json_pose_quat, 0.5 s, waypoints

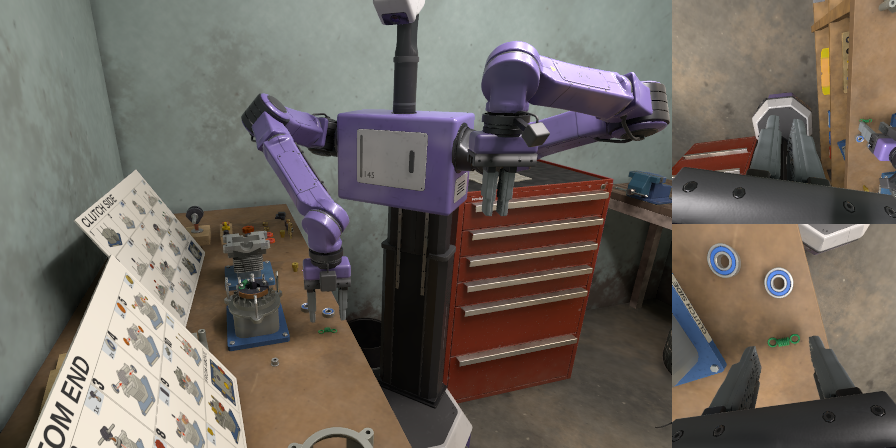R 479 27 46, 0 0 -100, -62 78 0, 53. L 420 330 317, 0 0 -100, 48 -88 0, 13. Base. Camera 1124 463 534, -79 -50 -34, -53 85 -1
{"right": {"position": [0.479, 0.027, 0.046], "rotation": [0.001, 0.329, -0.944, 0.001], "gripper": 0.053}, "left": {"position": [0.420, 0.330, 0.317], "rotation": [0.000, -0.969, -0.245, -0.002], "gripper": 0.013}, "base": [0.000, 0.000, 0.000]}

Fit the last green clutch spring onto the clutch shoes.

{"right": {"position": [0.480, 0.027, 0.011], "rotation": [0.001, 0.328, -0.945, 0.000]}}
